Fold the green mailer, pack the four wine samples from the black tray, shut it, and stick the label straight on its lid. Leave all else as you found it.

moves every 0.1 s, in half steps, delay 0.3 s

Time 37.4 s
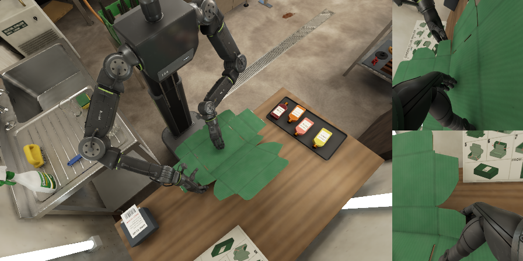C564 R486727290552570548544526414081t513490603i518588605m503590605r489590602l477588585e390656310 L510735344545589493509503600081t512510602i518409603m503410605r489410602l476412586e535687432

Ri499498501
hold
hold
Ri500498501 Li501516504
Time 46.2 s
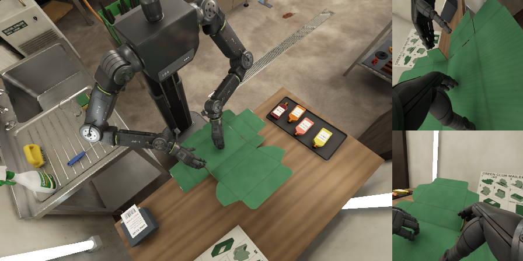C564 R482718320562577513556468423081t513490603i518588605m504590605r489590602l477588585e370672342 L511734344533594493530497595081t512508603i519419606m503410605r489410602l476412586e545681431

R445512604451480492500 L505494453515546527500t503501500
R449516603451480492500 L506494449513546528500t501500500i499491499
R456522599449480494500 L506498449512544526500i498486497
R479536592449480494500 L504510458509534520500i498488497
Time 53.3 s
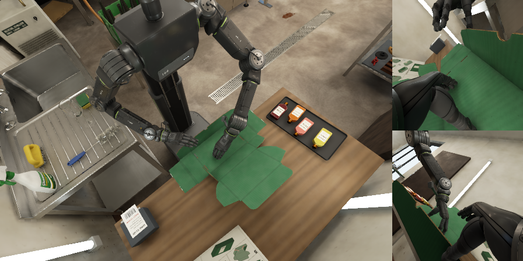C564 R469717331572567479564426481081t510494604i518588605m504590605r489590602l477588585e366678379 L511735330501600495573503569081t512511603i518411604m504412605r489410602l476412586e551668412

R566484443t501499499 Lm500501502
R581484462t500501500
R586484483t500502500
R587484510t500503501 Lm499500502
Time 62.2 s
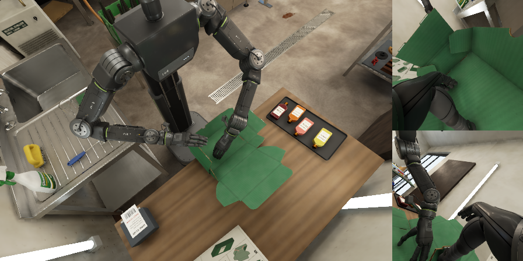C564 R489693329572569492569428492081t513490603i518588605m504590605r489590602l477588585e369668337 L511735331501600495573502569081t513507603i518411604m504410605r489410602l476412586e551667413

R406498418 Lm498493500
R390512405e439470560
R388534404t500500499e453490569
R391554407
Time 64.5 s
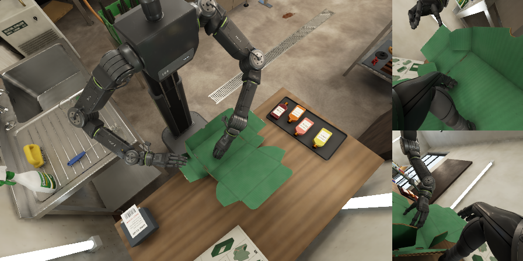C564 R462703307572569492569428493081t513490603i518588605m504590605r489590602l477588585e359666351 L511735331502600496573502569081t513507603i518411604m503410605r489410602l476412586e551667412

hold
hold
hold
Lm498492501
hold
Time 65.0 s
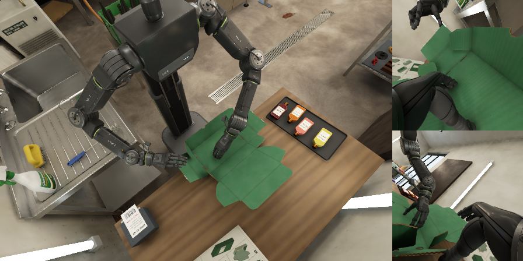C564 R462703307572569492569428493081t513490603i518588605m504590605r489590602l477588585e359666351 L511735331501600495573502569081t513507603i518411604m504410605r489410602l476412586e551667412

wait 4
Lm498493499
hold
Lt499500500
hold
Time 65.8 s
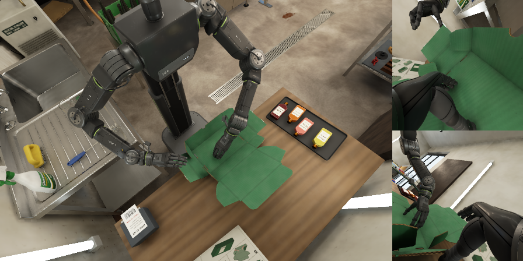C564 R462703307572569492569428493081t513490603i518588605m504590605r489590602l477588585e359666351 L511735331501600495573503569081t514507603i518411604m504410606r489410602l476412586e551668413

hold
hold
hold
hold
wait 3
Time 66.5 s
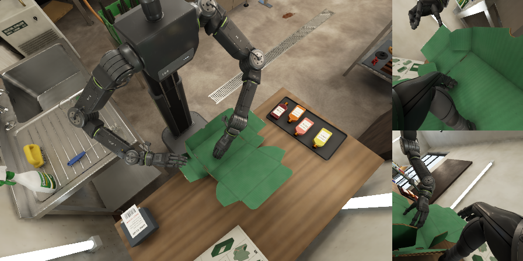C564 R462703307572569492569428493081t513490603i518588605m504590605r489590602l477588585e359666351 L511735331501600495573502569081t513507603i518411604m503410605r489410602l476412586e551667412

hold
Lm498493501
hold
hold
hold
hold
hold
Lm499493500
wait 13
Lm498493499
hold
hold
hold
hold
Lm499493501
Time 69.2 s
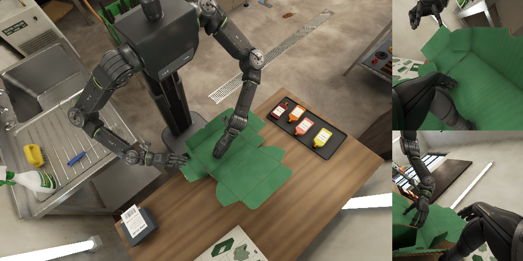C564 R462703307572569492569428493081t513490603i518588605m504590605r489590602l477588585e359666351 L511735331502600496573502569081t513507603i518411604m503410604r489410602l476412586e551667412

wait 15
Lm499493501
hold
hold
hold
hold
hold
hold
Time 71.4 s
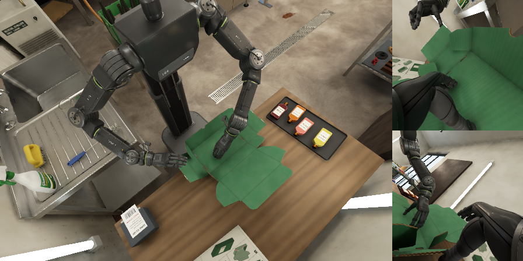C564 R462703307572569492569428493081t513490603i518588605m504590605r489590602l477588585e359666351 L511735331501600496573502569081t513507603i518411604m503410605r489410602l476412586e551668413

Lm498494500
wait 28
Lm499494500
hold
hold
Lm499494501
hold
R496498501t499507502i500497501m500497500r500497500l500498501 L499520502
R476476520501502504500i500495501m500495500r500495500l500496502 L499496502
R458446539502504510500m500495500 L499464502507496494500t499495503i500502501m499500501r500503500l500502501
R463406544506502515500m500495500r500496500 L505420505503480495500t500496502i500505501m500505500r500505500l500503502
R489384540508500517500r500497500 L516380508497458497500t500497501r500505500
R542406547513496518500i500503498 L539366499490440500500i500504500m501505499r500504500
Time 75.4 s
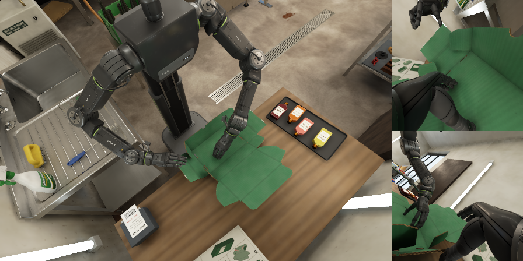C564 R459701309570571492570429492075t512496605i518581607m504585605r490586602l477585587e356662353 L511734331502600497573501569081t513506604i518411604m503407606r489411602l476413586e552667413

R588448557514496517500i500503498l500498501 L557374482486430501500i500502500m500504500l500503501
R597488552513500519500i500503498 L560404469488440503500t500495501i500503501m500501500
R580506540509506518500t500502500i500506498m500499500 L553436464490454502500t500501500i500501500m500502500r500501500
R557512529503510520500t501511501i500502499m500497500 L541460467494468501500l501501501
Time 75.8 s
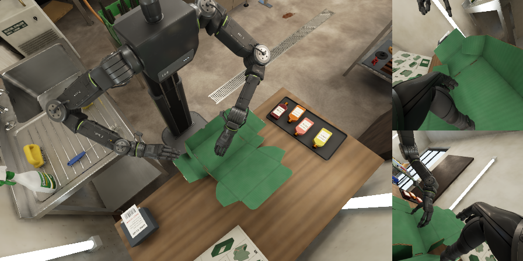C564 R461687316563577496576437488072t512497605i517579607m504582605r490583602l477584587e351644343 L515716330504600495553502585074t513503605i518417605m503415605r490416602l476416588e558662418

R543512524501512520500t500499499i500503498m499500500 L535470473494474499500
R538512522501512520500i500503498 L531474476494476499500i500499500
R540516519501514522500t500494499m500502500 L535474473494476499500l500499500
R563538522502520534500 L553464454492464502500
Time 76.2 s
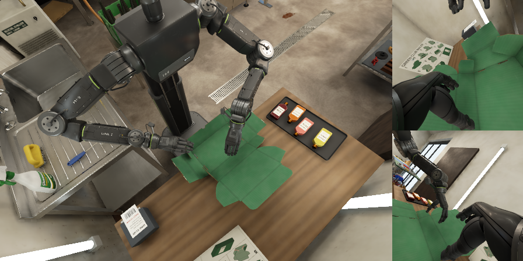C564 R473688321555583497582445483065t513502605i517579607m504580605r490583602l477583588e360639326 L523707324504600492533506594073t513503605i517419605m503417605r490417602l477418589e559661418

R589562528505524546500e617654480 L573452435490452502500e491488463
R608586529506524558500 L591440418488440503500
R614600528507524564500t500508501m500498500 L600434412486434501500
R610608522508520560500t500500501i501507498m499500500 L603432409486430501500
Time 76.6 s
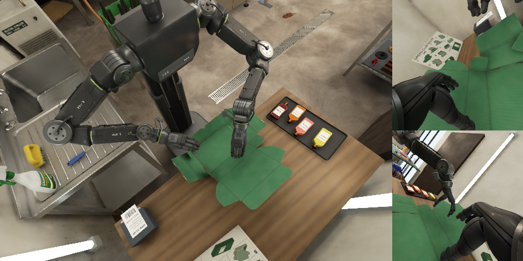C564 R481693322542591493586458472072t513496604i517579607m504582605r490583602l477583588e370650320 L530702318505599489516510598074t513504605i518418605m503417605r490417602l477418589e558660416

R603614518507518552500t500499500i501503498m500501500 L603434407485430499500
R579624513505514538500i500502498m500501500 L596446398485428499500
R551632508504510524500t500499499i500502499 L586464390484426500500
R524626504 L566488391485432499500
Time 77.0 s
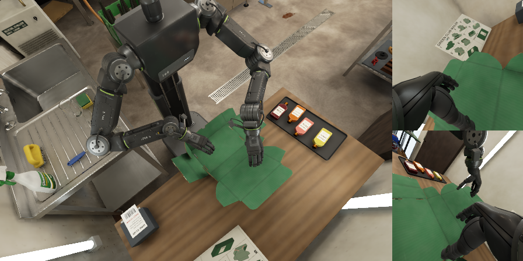C564 R498710325511599495591488460071t512498605i518581607m503582605r490583602l477583588e398674321 L546692303508599485480516597074t513504605i518418605m503417605r490417602l477418589e555657406

R506612501i500503498 L546508402487444499500e408454387
R498588499t500502500i500506498m500499500 L525514432491462498500e428458417
R496564501t500499500i500505498m500499500l500498501
R499540502t500499500i500503498m500500501
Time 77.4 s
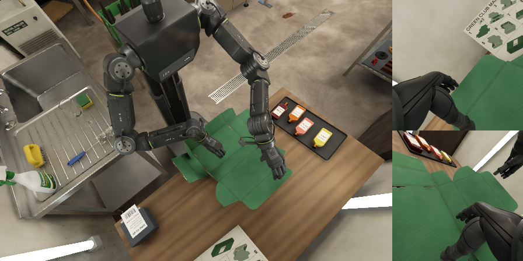C564 R504729326500600497590499456071t513497604i517579607m503582605r490583602l477583588e408682326 L558689285513598483447522582074t513504605i518418605m503417605r490417602l477418589e543653389

Ri501502498m500501500
Ri501503497
Ri501504497
R494524499t503500501i501503498m502502501
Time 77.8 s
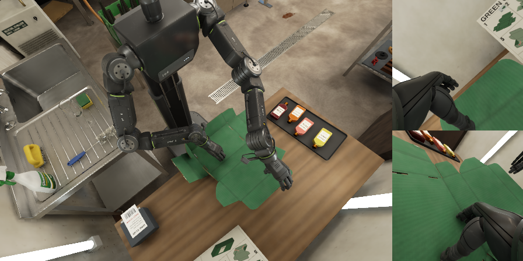C564 R505735326500600496590498456072t511496604i517581607m502581605r490583602l477581589e409683328 L559690281515597482440524576074t513504605i518418605m503417605r490417602l477418589e538649383

Ri500501500
Rt504502501i500499502
Rm502504501
Ri500498501m502504502
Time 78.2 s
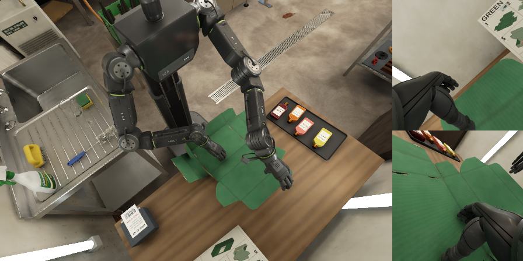C564 R505735326499600496590499456074t511495604i518584604m503580604r490583602l477581589e410683328 L559690281515597481440524576074t513504605i518418605m503417605r490417602l477418589e538649383

Rt504502500m502505502 L502500500
hold
hold
Rt504502500m501505501
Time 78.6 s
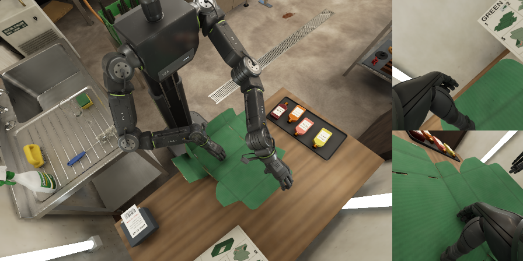C564 R505735326500600496590499456074t512496605i518583606m503580605r490583602l477581589e409683328 L559690281516597481440524576074t513504605i518418605m503417605r490417602l477418589e538649383

hold
Rm501506501 L502500501
hold
L502512500t500499500i500501500
Rt505503501m501506501 L503534495t500494501i500503501m500502500e485498489
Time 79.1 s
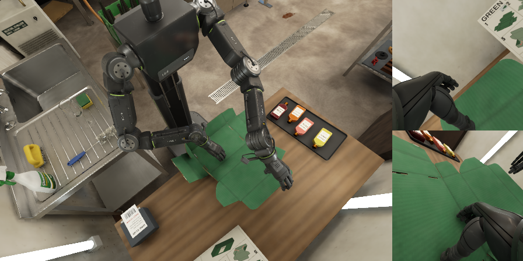C564 R505735326500600496590498456073t512496604i518582606m504581605r490583602l477581589e409683328 L559690281516597481440524576074t513504605i518418605m503417605r490417602l477418589e538649383

L503552495t500499500i500501500m500501500e482496484
L501560498t500501500i500499500e480498486
Rm501507501 L498548507500500502500t500502500r500502500l499500500e496504499
L486522520t500493501i500502501m500503500e521510519
L479492532t500497500i500504500m500504500r500504500l500502501
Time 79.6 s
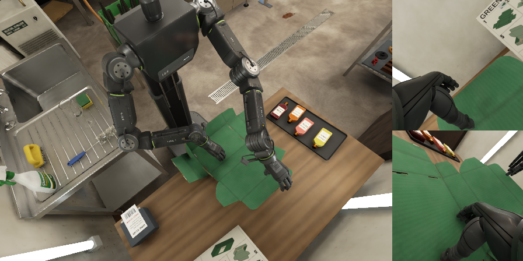C564 R505735326500600496590498456073t512496604i518582606m504581605r490583602l477581589e409683328 L559697280516597482440524576070t513502605i517419606m503418605r490417602l477418589e535649381

Rt505503502 L474468537t500499499i500501499m500503500
L471456540502500501500t500501499i500499500m500504500r500505500l500501500
Rm501508501 L469452543t500499499l500501500
L467450543t500497500m500505500r500501500
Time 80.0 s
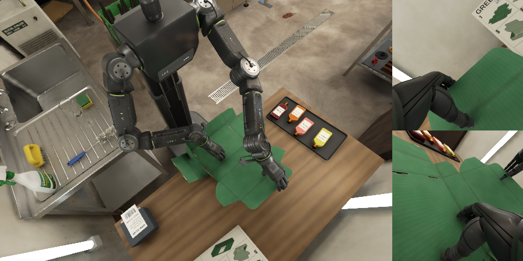C564 R505735326500600496590498456073t512496604i518582606m504581605r490583602l477581589e409683328 L557698283515597481440524576067t513498605i518417605m503421605r490420602l477419589e540650385

Rt502502500i500499500m500503500l500502499 L465454544503500503500t500496500r500499500
Rt501507501i500496501m500499500 L466456545t500495500m499500500
Rt501514502i500493501m500497500 L464458546m500499500
Ri500493501 L464460548505498503500t500496500r500501500
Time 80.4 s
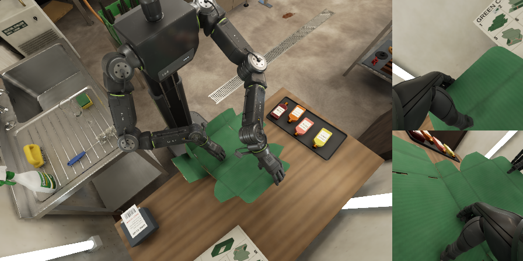C564 R505735326500600496590498456072t512497605i518582606m504581605r490583602l477581589e409683328 L553690289515597482440524577066t513497605i518413604m503425605r490421602l477418589e547650390

Rt502513502i500495501 L462462548t500496500
Rt502511502m501498501 L460466549t500496500e524486521
L461470551503500503500t500496500e528478520
Rt502512502 L459472551503500505500t500497500e531464519
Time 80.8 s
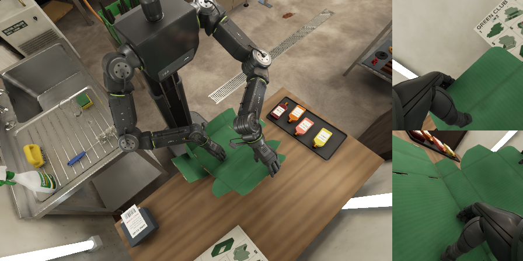C564 R505735326500600496590498456072t511496605i517581606m503580605r490583602l477583588e409683328 L547682296515597483440522577061t513492605i518412604m503424605r490421602l478418589e551649394

Rt502514502i500494501 L457476552t500497500l499501501e535446518
Rt502515502i500493501m501497501 L456478554t500493500e536424514
Rt502516502 L458480554t500496499i500505501m500502500r500502500e533406508
L458480556505500503500t500496499i500505501l499500500e526400504
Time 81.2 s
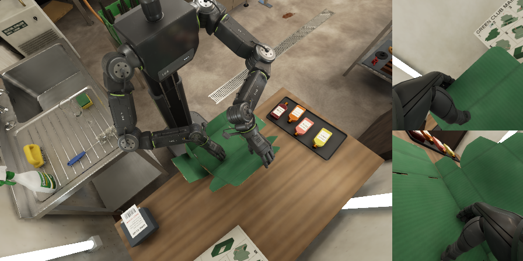C564 R505735326500600496590498456072t511496605i517581606m503581605r490583602l477583588e409683328 L542677303514598483440522577057t513488605i518413605m503424605r490421602l478417589e555644397

L458484554t500497499i500506501m500504500e519400503
Re495506505 L458488556t500497500i500505501r500502500e511408503
L458490554503500503500t500496500i500504500m500503500l500499499e504414501
L461492553t500495500i500504500m500503500r500502500e500424500
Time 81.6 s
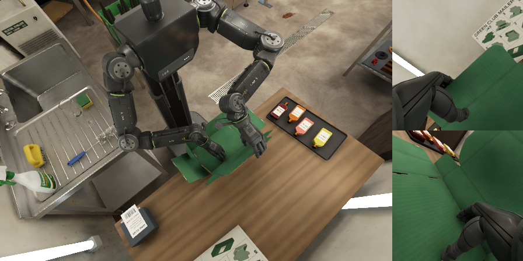C564 R505735326500600496590498456072t511497605i517581606m503581605r490583602l477583588e409683328 L535674311513598484440520577048t513483604i518418606m503426605r490423602l477417588e560630398

L464496548505500503500t500494499i500505500m500503500r500502500l500498499e495434497
L474498535t500493499i500506500m500504500r500502500l500510504e493446496
Lt500493498i500506500m500504499r500503500e493458496
Lt500493498i500506500m500505499l500504502
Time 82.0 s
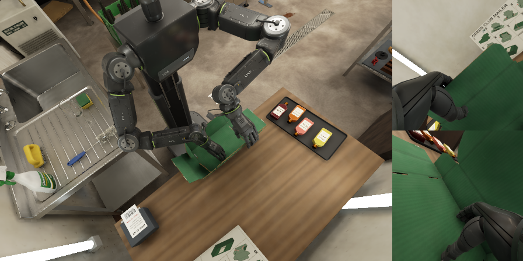C564 R505735326500600496590498456072t511497605i517581606m503581605r490583602l477583588e409683328 L528672321512598485439519577037t513477604i518424606m504430605r490425602l476416588e561618399

L500498500t501493498i500506499m500505499r500503500l500504501e493472496
L501500498t501493498i500506499m500505499r500503500l501503501e495476497
Lt501492498i500506499m500505500e493474496
L503502497t500492498i500506499m500506500r500503500l500501500e493478496
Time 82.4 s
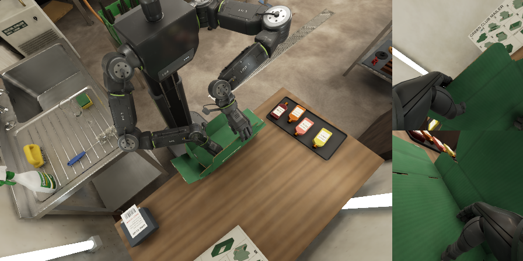C564 R505735326500600496590498456072t511497605i517581606m503581605r490583602l477583588e409683328 L526672323511598487439517578024t513470602i517431606m504435604r490428602l476423591e560612398

L503504497t500493498i500505499e493480496
L501508498t500493498i500505499m500506499r500503500e492484494
L501510498t501493498i500505499m500506499r500503500l500501500e492484494
L500512500t501494498i500505500m500506499r500503500e492486494
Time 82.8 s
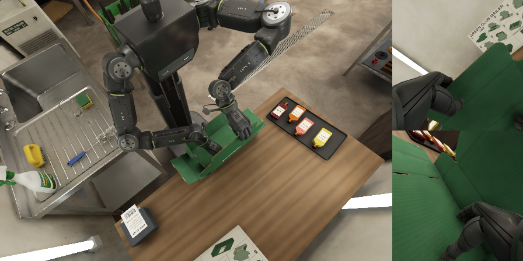C564 R505735326500600496590498456071t511497605i517581606m503581605r490583602l477583588e409683328 L526672323511599487439517578007t514460599i517439604m504441604r490432602l477427592e559608397

Lt501494498i500505500m500506499r500503500
Lt501493497i500506499m500507498r500503500l500501500
Lt501493497i500507498m500509498r500503500
Lt501492496i500508498m500510497r500503500
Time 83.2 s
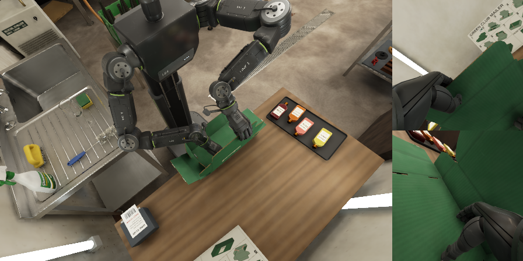C564 R505735326500600496590498456071t511497605i517581606m503581605r490583602l477583588e409683328 L526673323511599487439517578000t515454598i517443604m503444605r490435602l477428592e558606397

Lt501491495i500509497r500503500l500501500
Lt501489494m501510496r500503500
Re494510516 Lt501488493i499510497r500503500
R494524501e490528544 Lm501511496r500503499l500501500
Re488544575 Lr500503499
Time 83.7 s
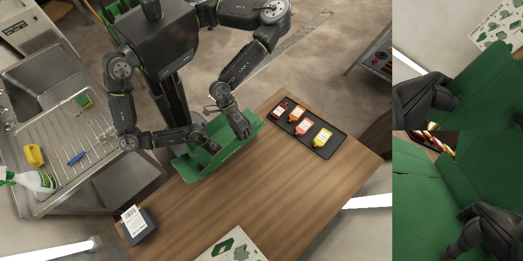C564 R505735326500600496590498456071t511497605i517580606m503581605r490583602l477583588e409683328 L526673323511598487440517578000t514454598i518444604m503444605r490440602l477430592e557606396

Re489556599 Lr500503500
Re495558614
Re504554625
R492518500e510546625
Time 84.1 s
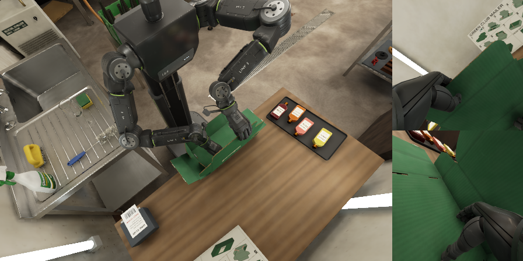C564 R505735326500600497590498456071t511497605i517580606m502581605r490583602l477583588e409688336 L526673323511598487440517578000t514454598i517444604m504444605r490442601l477431592e557606396

R484482504508506490500t503511502i501497501m501499501r500501500l500501500e494530600 Lr500503499l500501500
R475438506516510480500t503501501i501504500m501504501r500504500l500503499e473514566
R469392510523516468500t503492498i500509498m500508500r500506500l500504498e453502536 L500504500
R459362510526518463500t501487497i500510498m500509500r500506500l500504498e445494520 L499504502500498500500
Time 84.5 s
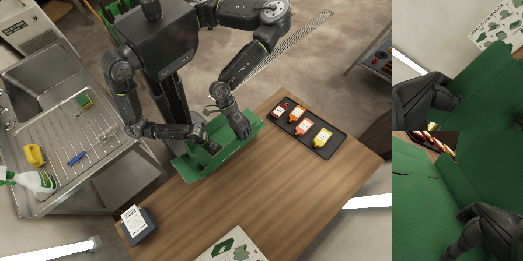C564 R504734327502600499589498455065t511502606i517578607m503580606r490584602l477584588e410695353 L526673323511598487440517578000t514454598i517444604m504445605r490443602l477431592e557606396

R439362511530518462500m500505499
R413374507532518461500
R391392502532518461500
R374404500532518461500
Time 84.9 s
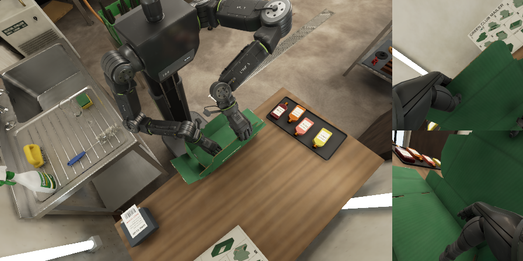C564 R498715329521597512583488446081t513491604i518588604m503589605r489590602l477588586e402695358 L526673322511598487439518578000t514454598i517444604m504445605r490443602l477432592e557605396

R365418494532518461500
R357432490532518461500e341408549
R354454476530518462500e344388551
R353476462530516462500e359376545
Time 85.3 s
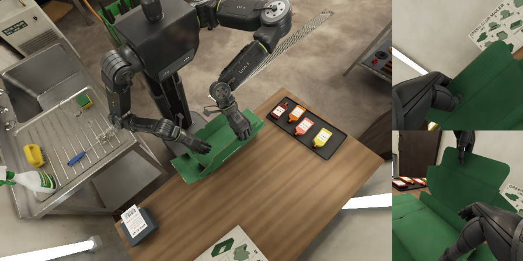C564 R480700329542587525574482436081t513490603i518589604m503589605r489590602l477588586e382689363 L526673322512598487439518577000t514454598i517444604m504445605r490443602l477432592e557605396

R351496448530518462500e385382543
R350506436530520462500e429416555
R349512430530522462500e472462569
R353518431528522462500
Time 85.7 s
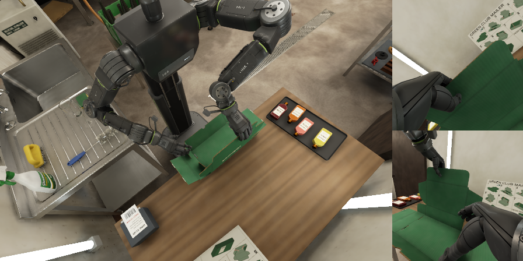C564 R461696325559574533567479428081t513490603i518589604m503589605r489590602l477588586e359671371 L526673322512598487439518577000t514454598i517444604m504445605r490443602l477432592e557606396

R384546440523518468500
R422580449519514475500
R466598461
R493598473506504492500
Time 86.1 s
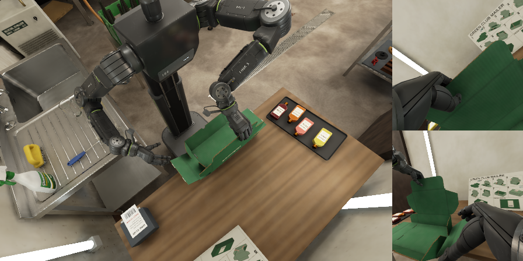C564 R440699315575555536554480418081t513490603i518589604m503589605r489590602l477588586e357668381 L526673322512598487439518577000t514454598i517444604m504445605r490443602l477432592e557606396

R506570484
R507540494500500500500
hold
hold
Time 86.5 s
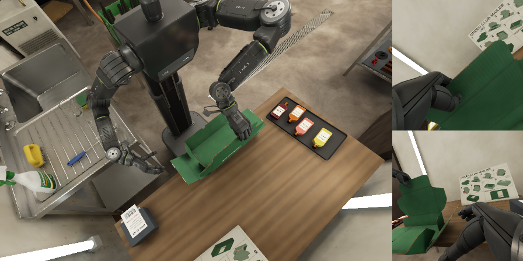C564 R436714309580548536550480416081t513490603i518589604m503589605r489590602l477588586e365677379 L526673322512598487439518577000t514454598i517444604m504445605r490443602l477432592e557605396

hold
hold
Lt502489494i500510497m500512495l500501500
hold
hold
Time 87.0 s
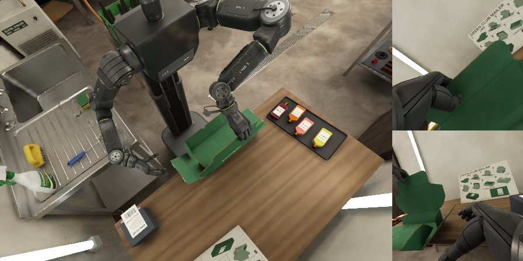C564 R436715309580548536550480416081t513490603i518589604m503589605r489590602l477588586e366678379 L526673322512598486439518577000t514454598i517444604m504445605r490443602l477432592e557606396

R499496506
hold
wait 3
R495498497509476510500
R492498492518452522500
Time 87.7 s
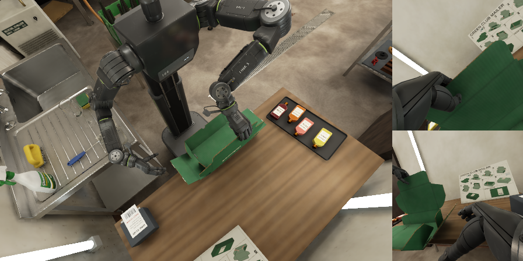C564 R436715310580548536550480416081t513490603i518589604m503589605r489590602l477588586e366677379 L526673322512598486439518577000t514454598i517445604m504445605r490443602l477432592e557605396

R488496486527432533500
R486496483528428540500e475436331
R482494484525442552500
R481492488516464564500
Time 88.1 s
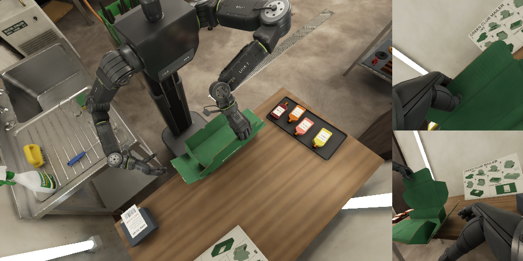C564 R435715309568551553566490426081t513490603i518589604m503589605r489590602l477588586e362674367 L526673322512598486439518577000t514454598i517445604m504445605r490443602l477432592e557606396

R484492496500500568500
R490494502485530565500
R496494509472554552500e448430531
R501492512463564536500e459474576
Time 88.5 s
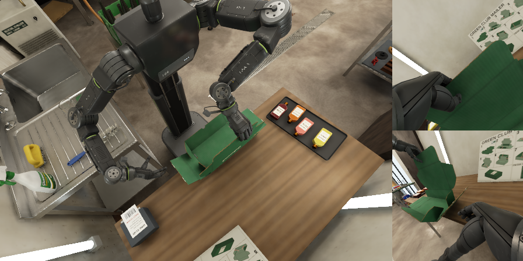C564 R431714307534561571578524442081t513490603i518589604m503589605r489590602l477588586e358662347 L526673322512598486439518577000t514454598i517445604m503445605r490443602l477432592e557605397

R507492513461560501500
R514494513464548470500
R514500513471528441500
R513506511478508427500e548590614
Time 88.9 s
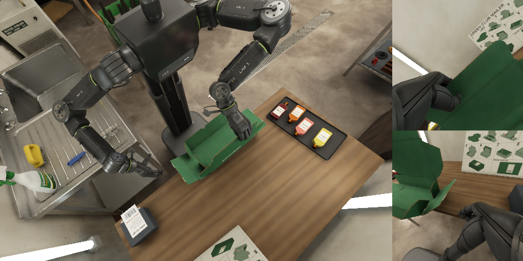C564 R431715308538577551554526420081t513490603i518589604m503589605r489590602l477588586e351655356 L526673322512598486439518577000t514454598i517445604m503445605r490443602l477432592e557605397

R512508507482496420500
R516508504485490421500
R514502505488490441500
R509500504491494465500
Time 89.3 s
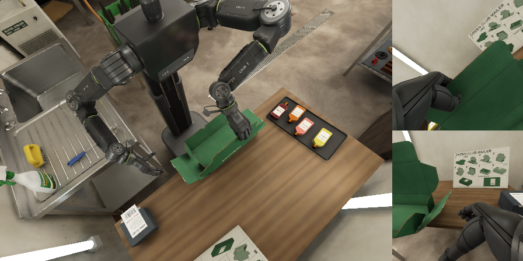C564 R434715309566566536549498413081t513490603i518589604m503589605r489590602l477588586e356667374 L526673322512598487439518577000t514454598i517445604m503445605r490443602l477432592e557606396

hold
hold
hold
hold
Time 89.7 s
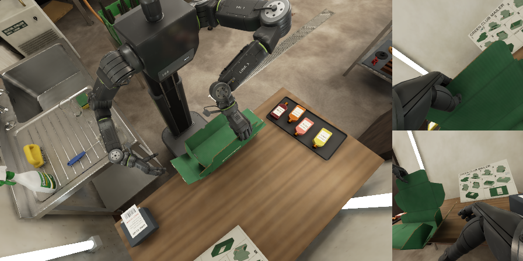C564 R436715309580549536550480416081t513490603i518589604m503589605r489590602l477588586e366677379 L526673322512598486439518577000t514454598i517445604m503445605r490443602l477432592e557606396

R528516522
R554528542500502500500
R572524557501500498500
R572504559501500494500
R568482559496502491500
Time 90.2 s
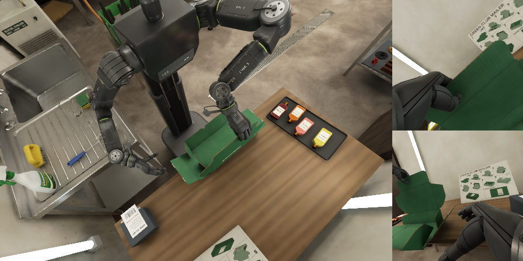C564 R439717312580548536550480416081t513490603i518589604m503589605r489590602l477588586e367679380 L526673322512598487439518577000t514454598i517445604m503445605r490443602l477432592e557606396

R567472562488508486500
R567476564477514483500e545512582
R568488566468518479500e559512589
R565504564459520477500e569514586
